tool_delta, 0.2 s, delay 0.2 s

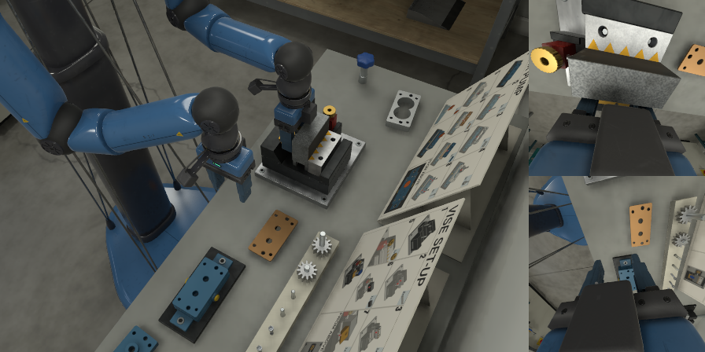R -110 802 536, 0 100 0, 86 0 -51, 52. L 20 873 719, 0 100 0, -52 0 -85, 56. Base. Camera 973, -5 82 57, 100 6 0

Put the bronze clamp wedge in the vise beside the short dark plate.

R500499500 L498500501501499500511 B500500500
